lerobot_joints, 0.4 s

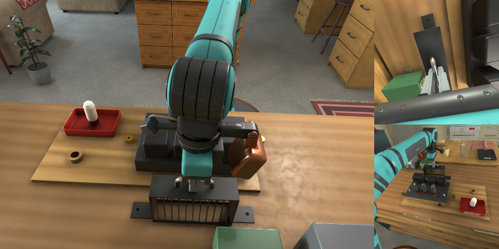R joints 0 17 76 0 87 -100, 829 -2 125, 0 0 -100, -98 -17 0, 9. Base. Camera 1117 36 547, -72 -14 -68, -21 98 2
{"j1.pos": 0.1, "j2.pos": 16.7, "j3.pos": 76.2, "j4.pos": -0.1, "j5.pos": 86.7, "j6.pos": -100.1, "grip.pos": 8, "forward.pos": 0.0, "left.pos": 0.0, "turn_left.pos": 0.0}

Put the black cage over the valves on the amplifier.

{"j1.pos": 0.1, "j2.pos": 16.8, "j3.pos": 75.4, "j4.pos": -0.1, "j5.pos": 87.6, "j6.pos": -100.1, "grip.pos": 0, "forward.pos": 0.0, "left.pos": 0.0, "turn_left.pos": 0.0}
